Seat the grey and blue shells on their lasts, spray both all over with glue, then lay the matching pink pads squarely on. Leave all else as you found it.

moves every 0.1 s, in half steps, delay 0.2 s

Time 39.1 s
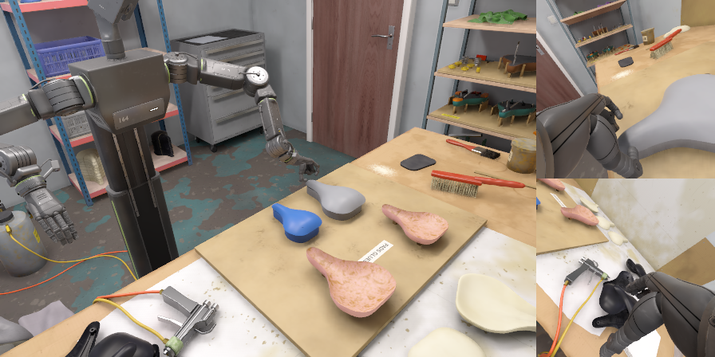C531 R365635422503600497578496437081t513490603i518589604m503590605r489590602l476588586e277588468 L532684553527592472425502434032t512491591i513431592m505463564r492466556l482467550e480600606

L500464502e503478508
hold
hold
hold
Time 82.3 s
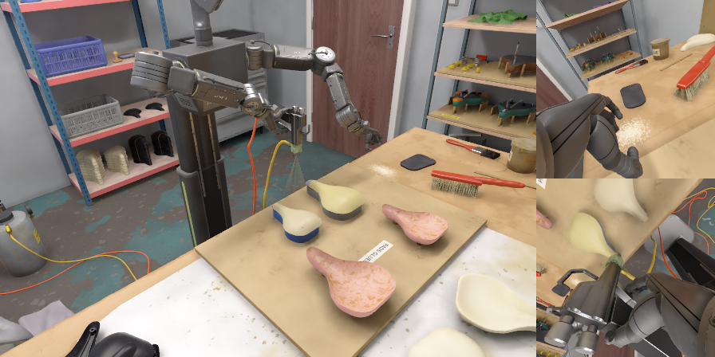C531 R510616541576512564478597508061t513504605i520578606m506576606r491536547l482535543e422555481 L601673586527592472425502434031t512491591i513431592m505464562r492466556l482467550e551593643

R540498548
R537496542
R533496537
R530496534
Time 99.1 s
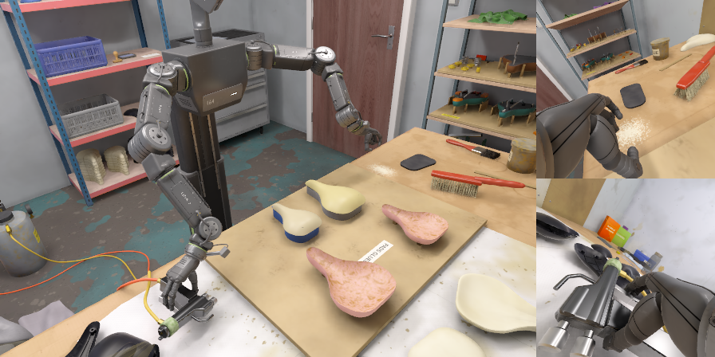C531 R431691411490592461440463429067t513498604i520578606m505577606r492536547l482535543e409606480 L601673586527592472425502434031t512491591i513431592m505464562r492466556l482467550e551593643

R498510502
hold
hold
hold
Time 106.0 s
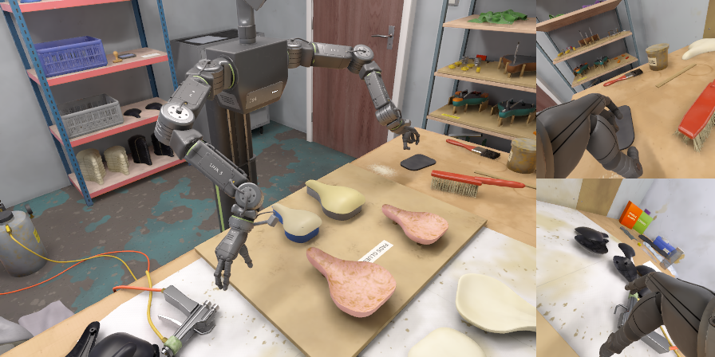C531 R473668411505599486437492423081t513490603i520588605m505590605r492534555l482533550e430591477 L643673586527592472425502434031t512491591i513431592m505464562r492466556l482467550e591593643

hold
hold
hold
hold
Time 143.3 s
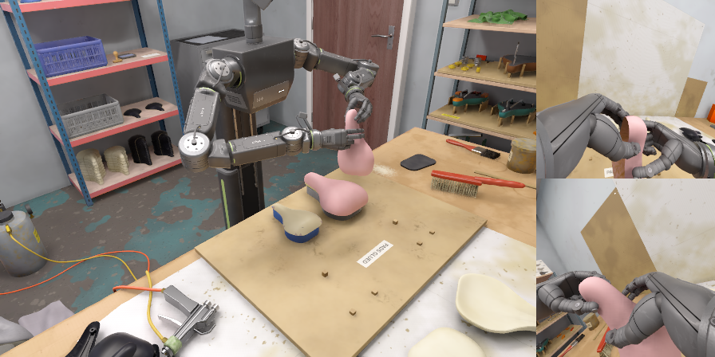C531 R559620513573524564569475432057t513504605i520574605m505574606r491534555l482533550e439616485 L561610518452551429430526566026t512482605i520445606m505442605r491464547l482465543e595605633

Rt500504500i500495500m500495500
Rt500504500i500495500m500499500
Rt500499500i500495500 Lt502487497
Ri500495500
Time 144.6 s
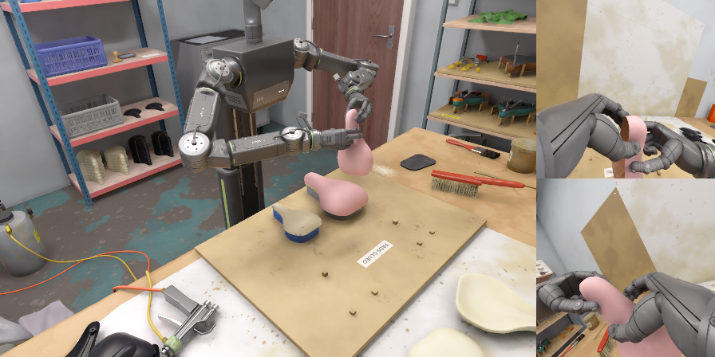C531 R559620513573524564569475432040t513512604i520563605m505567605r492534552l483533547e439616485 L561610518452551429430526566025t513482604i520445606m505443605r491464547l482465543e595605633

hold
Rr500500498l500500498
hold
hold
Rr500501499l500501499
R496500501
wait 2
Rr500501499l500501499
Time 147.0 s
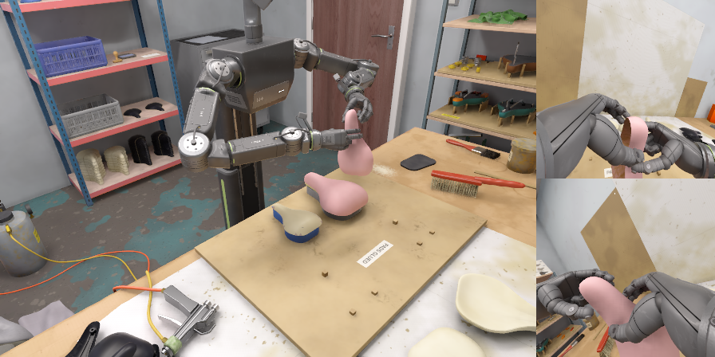C531 R559620513573524564569475432040t513512604i520563605m505566605r492535547l481535543e438616485 L561610518452551429430526566050t512493605i520429605m506430605r491466552l482467547e595605633

L509488517r500500502
R494502501498498500500 L524478537l500500501
R488508500492494501500 L545468561r500500501
R473522498480486503500 L565464588r500500501e498430612
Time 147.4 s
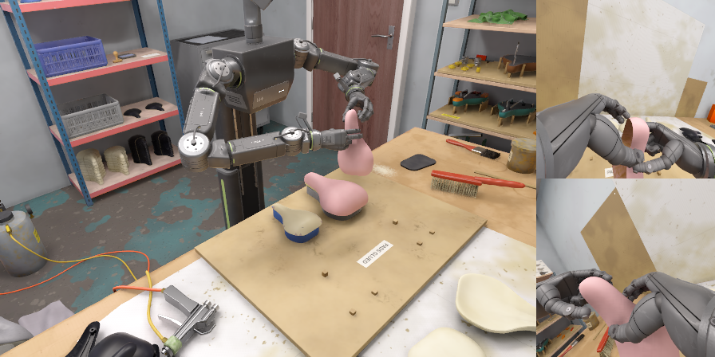C531 R559620513573524564569475432040t513512604i520563605m505566605r492535547l481535543e438616485 L561610518452551429430526566051t512493605i520430606m506429605r492466554l483468549e595605634

R457538497467476508500 L585464611l500499501
R440552496455466510500 L597468622
R430562493445460511500 L599474621500502500500
R423568490441456512500 L589478607
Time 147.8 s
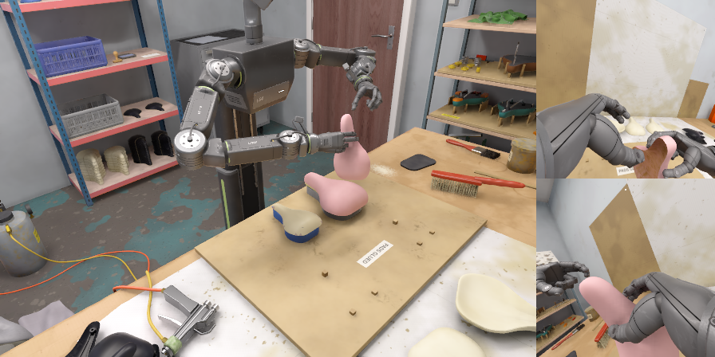C531 R555625512566534567575469441040t513511604i520563605m505566605r492535547l481535543e436613484 L573604532452552429430526566051t512493605i520430606m506429605r492466555l482467550e595595649

R419572491439454512500 L573482583498500500500
R417574489437454512500e476450492 L550486555
R417574491437452512500 L525492528498498500500
R418576493437452512500
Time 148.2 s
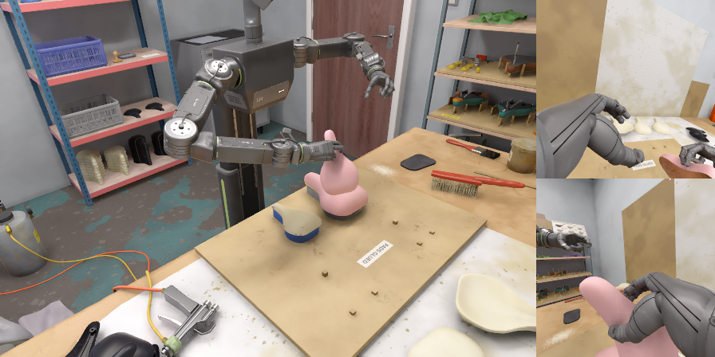C531 R543636511548559566587460472040t513511604i520563605m505566605r492535547l481535543e431603481 L587601549451552430430526567051t512493605i520430606m505429605r492466555l482467550e588584669

R418576493435452513500
R418576495435454513500t502515498r500501500
R418576497435454513500
R418576497438454514500
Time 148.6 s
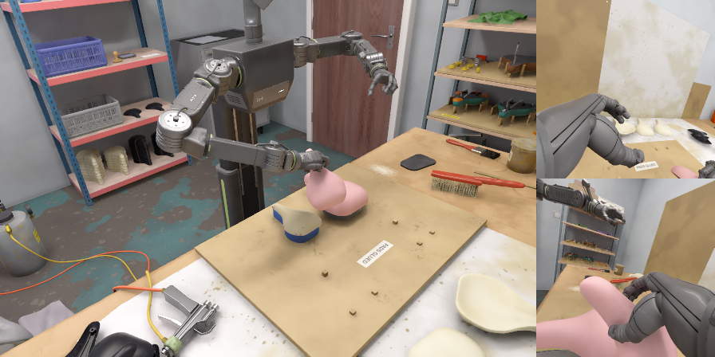C531 R529649510528582551592462510041t513511604i520563605m505566605r492535547l481535543e427597481 L589601551452551429430526566051t512493605i520430606m505429605r492466555l482467550e586582672

R418576497438452514500
R418574497439454514500
R423570499441456512500
R435558499449464509500
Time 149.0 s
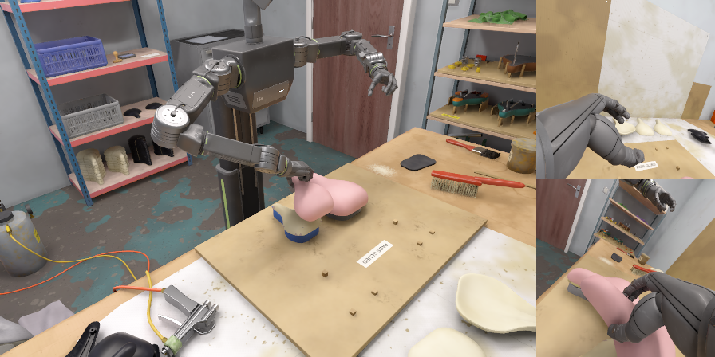C531 R516662509512596524587478544041t514511604i520563605m505566605r492536547l481535543e425593481 L589601551452551429430526566051t512493605i520430606m505429605r492466555l482467550e586582672

R449544500461472507500
R467528499474482504500 L498498502
hold
Rt500515498
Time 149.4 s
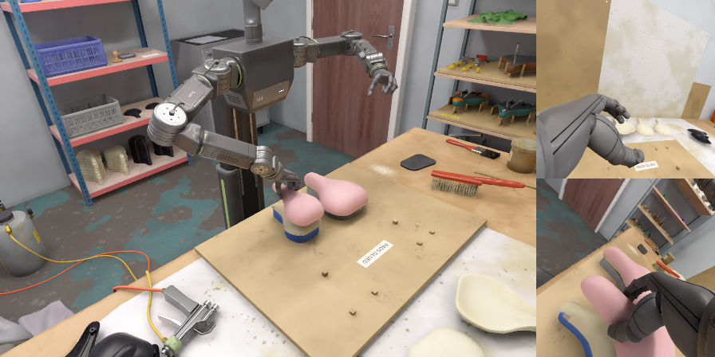C531 R505672507505600499577497563041t514511604i520563605m505566605r492536547l481535543e423592481 L589601551452551429430526566051t512493605i520430606m505429605r492466555l482467550e586582672

R496502501498498500500
R498500502
hold
R498500502
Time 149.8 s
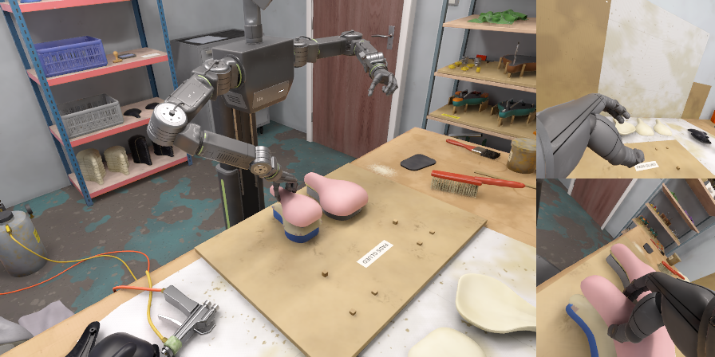C531 R504673507504600496576500565041t514511604i520563605m505566605r492536547l481535543e423592481 L589601551452551429430526566051t512493605i520430606m505429605r492466555l482467550e586582672

R497506505498498498500
R497516505493498495500
R495530507490496491500
R495544507490496489500
R497550507492496491500
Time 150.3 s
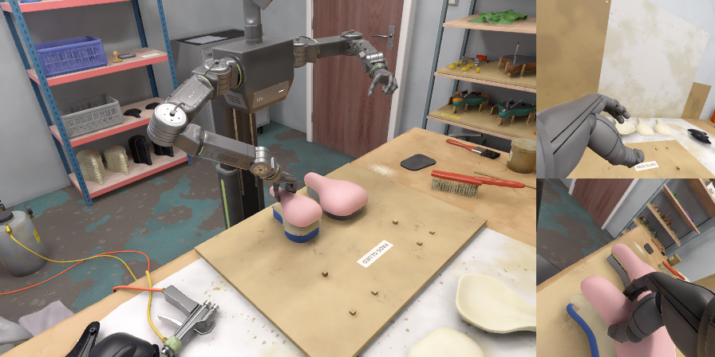C531 R504674507505600495575500566041t513511604i520563605m505566605r492536547l481535543e423592481 L589600551452551429430526566051t512493605i520430606m505429605r492466555l482467550e586582672

R499548504495498493500
R498536502
R498524502498500498500
hold
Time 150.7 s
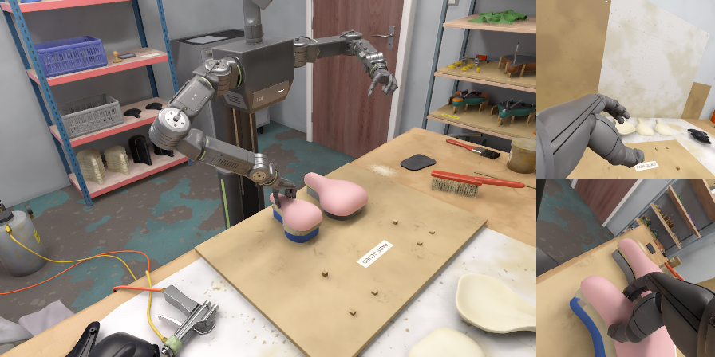C531 R504681508510599490574499567041t513511604i520563605m505566605r492536547l481535543e425595481 L589600551452551429430526566051t512493605i520430606m505429605r492466556l482467550e586582672

hold
hold
hold
Rt500507499i500497499m500497499
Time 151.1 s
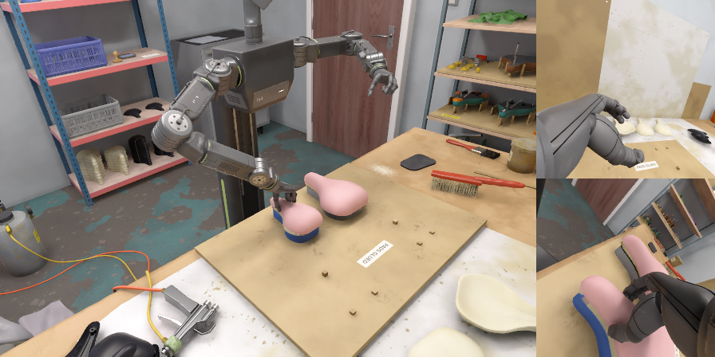C531 R504685508510599489574500568041t513511604i520563605m505566605r492536547l481535543e426597481 L589601551452551429430526566051t512493605i520430606m505429605r492466555l482467550e586582672

Rt499500500i500499500m500499500
Rt500499500i500501500m500501500
Rt500499500i500502500m500502500
Rt500499500i500502500m500503500
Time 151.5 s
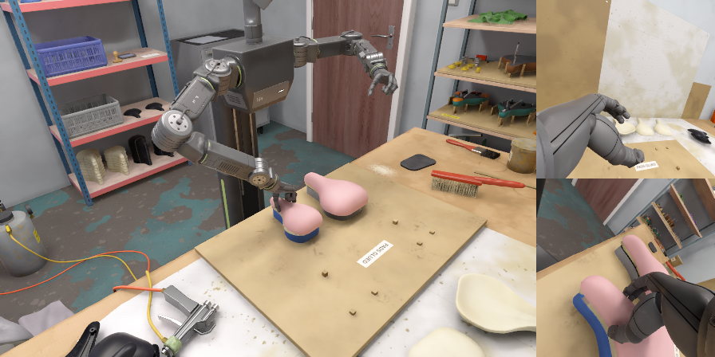C531 R504685508510599489574500567043t513510604i520564605m505567605r492536547l481535543e426597481 L589601551452551429430526566051t512493605i520430606m505429605r492466555l482467550e586582672

Rt500498500i500503500m500503500
Rt500492500i500510500m500507500r500500501l500499503
Rt500494500r500498505
Rr500499504l501498505
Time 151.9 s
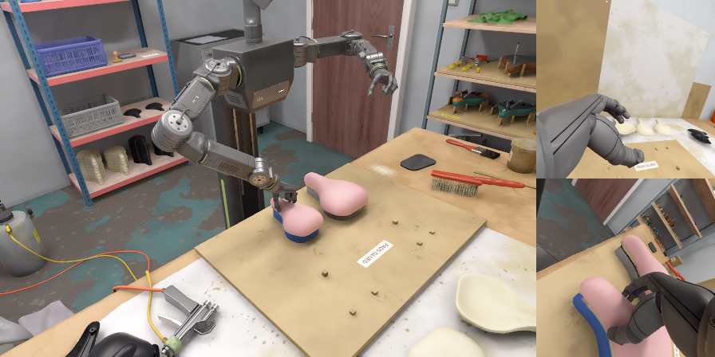C531 R504685508510599489574500567048t513508604i520567605m506570605r492536547l481535543e426597481 L589600551452551429430526566051t512493605i520430606m505429605r492466555l482467550e586582672

Rl500500503
R498496502t499500500r500498503l500500502
R498488502r500498503l500500501
R498470502l500500501
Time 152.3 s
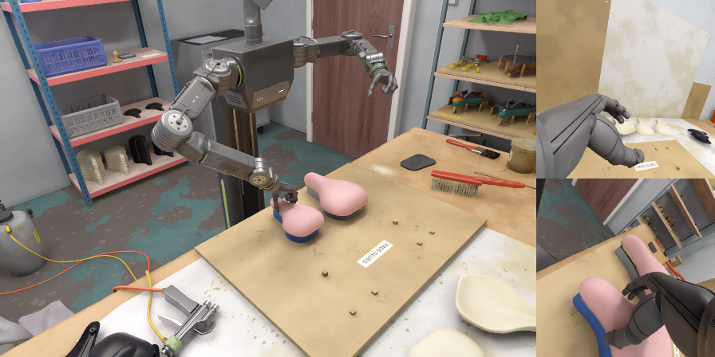C531 R504685508510599489574500567060t513503604i520575605m506576605r492535551l482534547e426597481 L589600551452551429430526566051t512493605i520430606m505429605r492466555l482467550e586582672

R498448500r500501502l501499502
R498426500
R498412502
R498416502
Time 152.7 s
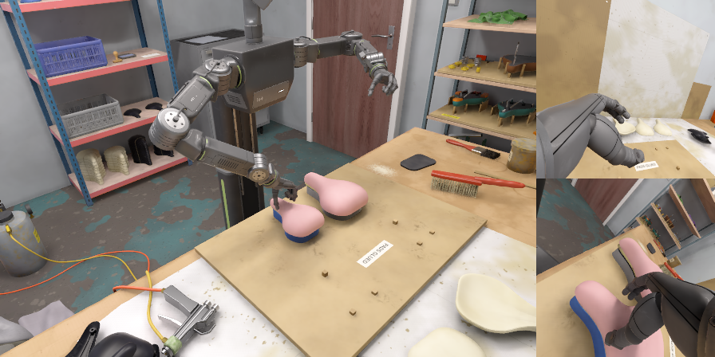C531 R504679508510599489574500567060t512503605i520575605m506576605r492533555l482533549e424595482 L589601551452551429430526566051t512493605i520430606m505429605r492466555l482467550e586582672

R498430502
R498452502
R498474502
hold
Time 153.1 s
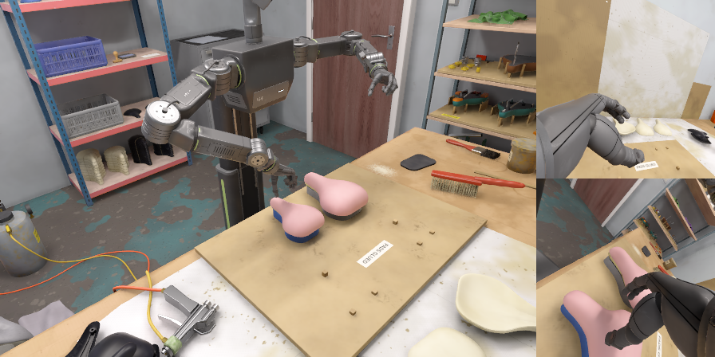C531 R504668508510599489574500567060t512503605i520575605m506576605r492534555l482533550e419591483 L589600551452551429430526566051t512493605i520430606m505429605r492466555l482467550e586582672

hold
hold
hold
hold
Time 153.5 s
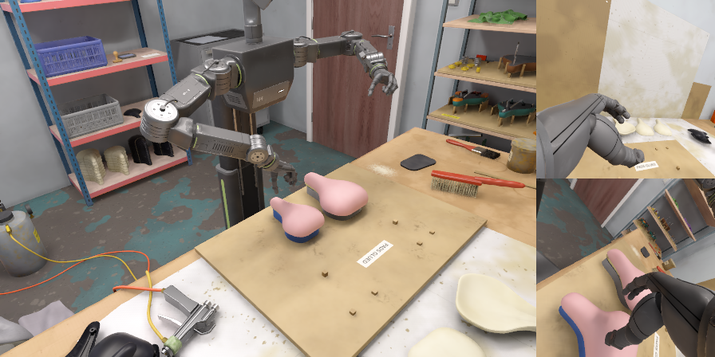C531 R504665508510599489574500567060t512503605i520575605m506576605r492534555l482533550e418590483 L589601551452551429430526566051t512493605i520430606m505429605r492466555l482467550e586582672

hold
hold
hold
hold
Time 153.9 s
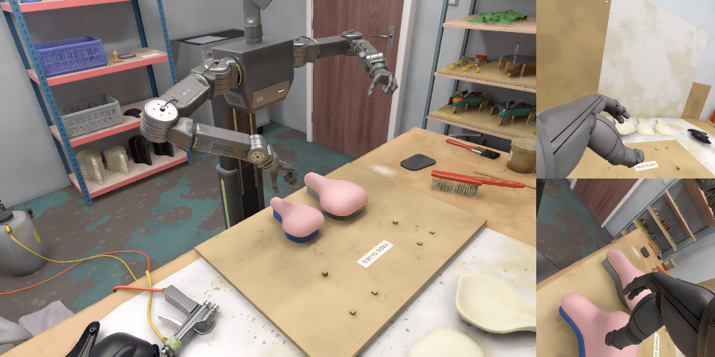C531 R504665508510599489574500567060t512503605i520575605m506576605r492534555l482533550e418590483 L589600551452551429430526566051t512493605i520430606m505429605r492466555l482467550e586582672

hold
hold
hold
hold
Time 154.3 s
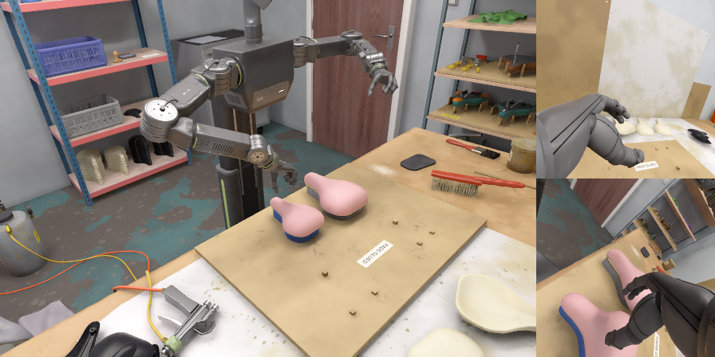C531 R504665508510599489574500567060t512503605i520575605m506576605r492534555l482533550e418590483 L589600551452551429430526566051t512493605i520430606m505429605r492466555l482467550e586582672

done
